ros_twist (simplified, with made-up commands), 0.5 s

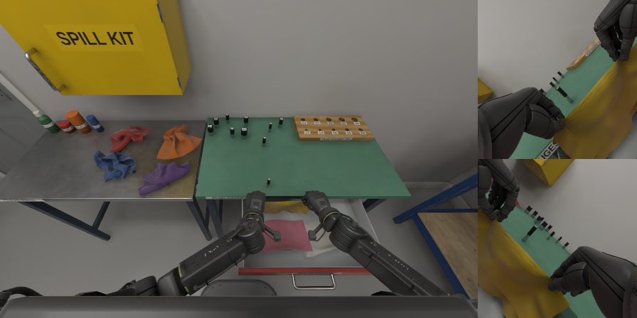R 423 -249 857, 41 9 -91, 89 19 42, 0, tips 12 33 106, 15 45 106, 2 43 107, -11 38 102, -24 40 92. L 423 -79 855, 41 -9 -91, -89 19 -42, 0, tips 13 -37 103, 17 -47 106, 3 -46 104, -11 -41 103, -23 -43 92. Base. Head 0 52. Camera 127 -2 1496, 61 0 -79, 0 -100 0

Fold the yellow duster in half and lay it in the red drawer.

right_twist: {linear: {x: -0.005, y: 0.001, z: -0.044}, angular: {x: 0.00, y: 0.00, z: 0.00}}
right_gripper: {position: 0.000}
right_thumb: {thumb_x: 0.000, thumb_y: 0.000, thumb_z: 0.000}
right_index: {index_x: 0.000, index_y: 0.000, index_z: 0.000}
right_middle: {middle_x: 0.000, middle_y: 0.000, middle_z: 0.000}
right_ring: {ring_x: 0.000, ring_y: 0.000, ring_z: 0.000}
right_little: {little_x: 0.000, little_y: 0.000, little_z: 0.000}
left_twist: {linear: {x: -0.006, y: 0.000, z: -0.042}, angular: {x: 0.00, y: 0.00, z: -0.02}}
left_gripper: {position: 0.000}
left_thumb: {thumb_x: 0.000, thumb_y: 0.000, thumb_z: 0.000}
left_index: {index_x: 0.000, index_y: 0.000, index_z: 0.000}
left_middle: {middle_x: 0.000, middle_y: 0.000, middle_z: 0.000}
left_ring: {ring_x: 0.000, ring_y: 0.000, ring_z: 0.000}
left_little: {little_x: 0.000, little_y: 0.000, little_z: 0.000}
cmd_vel: {linear: {x: 0.000, y: 0.000}, angular: {z: 0.000}}
head: {pan: 0.00, tilt: 0.00}
